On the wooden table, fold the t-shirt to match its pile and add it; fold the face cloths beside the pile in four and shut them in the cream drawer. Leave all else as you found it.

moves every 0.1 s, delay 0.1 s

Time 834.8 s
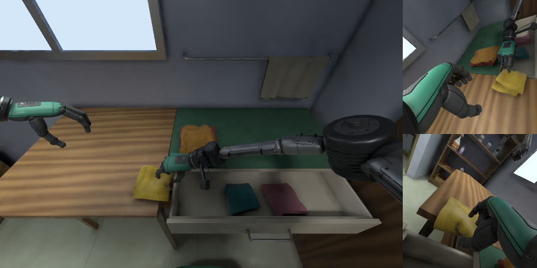C544 R470636325463593502407463506032t515514624i515580626m506544575r490540566l479539559e573555294 L408584330526597501427520435060t515491625i521416625m504416625r487416621l472413609e373536233 E500541

R498500501 B499497500
R498500500
hold
hold
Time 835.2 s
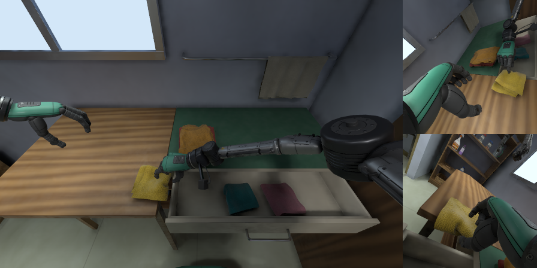C544 R469636325462593502407462506032t515514624i515580626m506544575r490540566l479539559e572555294 L408584330526597501427520435060t515491625i521416625m504416625r487416621l472413609e374536233 E500541

hold
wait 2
R500499500 L500500500
R500499500e501500501 L500503500e500503500
R500499500e503500503 L500508500e500506500
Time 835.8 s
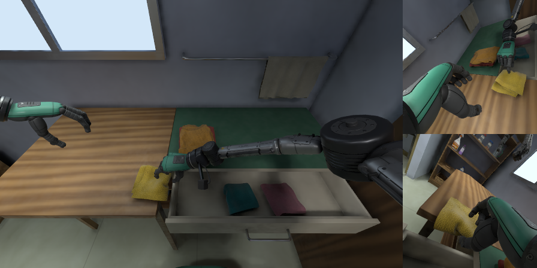C544 R469636326463593502407462506032t515514624i515580626m506544575r490540566l479539559e572555294 L408584330526597501427520435060t515491625i521416625m504416625r487416621l472413609e374536233 E500541

Re504501505 L500512500e500510501
Re505502506 L500513501e500511501
Re506502507 L501516500e500513501
Re506502507 L500518500e500513501
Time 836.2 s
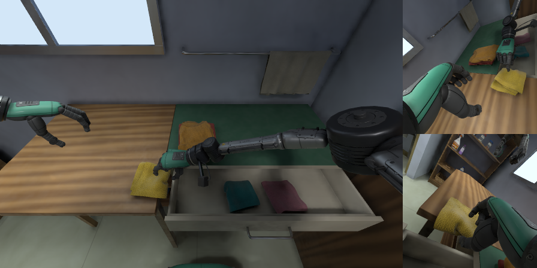C545 R469631324463593502407463506032t515514624i515580626m506544575r490540566l479539559e573551294 L408584328526597501427520435060t515491625i521416625m504416625r487416621l472413609e374535232 E500541

Re506502507 L500519500e500513501
Re505501507 L500518499e500512501
Re504502507 L501518499e500511501
R500499500e504502506 L500515500500500500500e500509501
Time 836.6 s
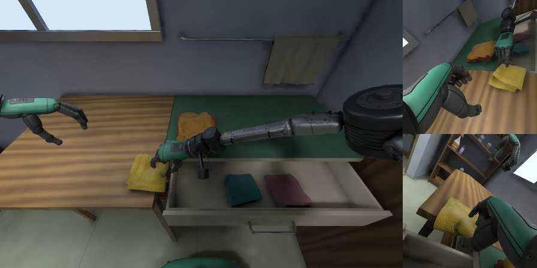C547 R469621321463593502407462506032t515514624i515580626m506544575r490540566l479539559e576543294 L408583325526597500427520435060t515491625i521416625m504416625r487416621l472413609e373531229 E500541

Re503502505 L500513500e500508501
R500500500e502501504 L500509500e500506501
Re501501502 L500506499e500504500
Le500502499
